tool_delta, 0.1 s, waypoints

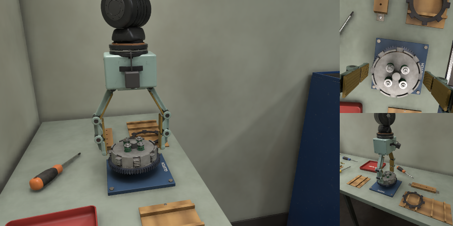R -97 309 647, 0 100 0, 97 0 23, 138. Base. Camera 395, 0 32 95, 100 0 0

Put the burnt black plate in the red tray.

R500500497500500500500 B500500500
